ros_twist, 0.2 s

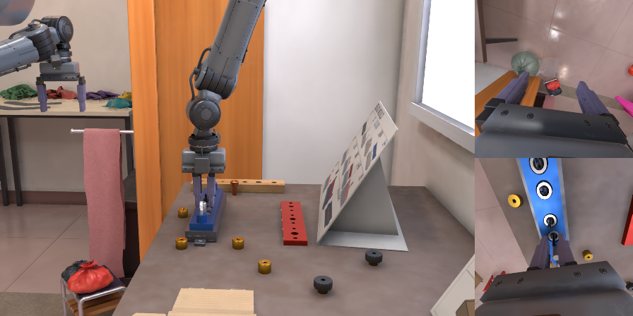R 158 -466 73, 0 0 -100, -11 -99 0, 20. L 457 -76 249, 0 0 -100, 0 100 0, 94. Base. Camera -973 -480 466, 97 -5 -25, -5 -100 0

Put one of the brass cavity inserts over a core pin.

right_twist: {linear: {x: 0.000, y: 0.000, z: 0.012}, angular: {x: 0.00, y: 0.00, z: 0.00}}
right_gripper: {position: 0.020}
left_twist: {linear: {x: 0.000, y: 0.000, z: 0.000}, angular: {x: 0.00, y: 0.00, z: 0.00}}
left_gripper: {position: 0.094}
cmd_vel: {linear: {x: 0.000, y: 0.000}, angular: {z: 0.00}}
